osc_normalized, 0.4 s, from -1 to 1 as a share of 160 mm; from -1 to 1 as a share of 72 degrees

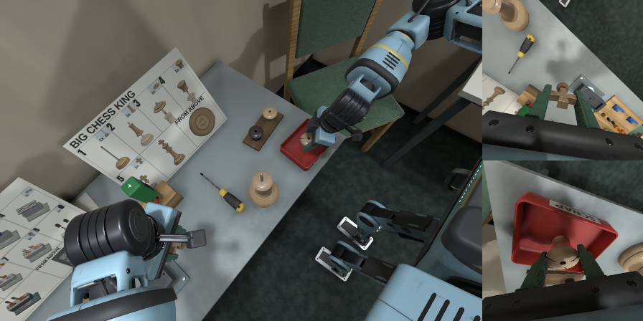R 424 -53 53, 30 18 -94, -51 86 0, 50. L 459 407 278, 0 1 -100, -45 89 1, 39. Base. Camera 297 295 762, 33 -21 -92, -75 -65 -12

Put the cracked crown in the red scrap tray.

[0.001, 0.000, -0.086, 0.000, 0.000, 0.000, 0.35, 0.000, 0.000, 0.000, 0.000, 0.000, 0.000, 0.57, 0.000, 0.000, 0.000]
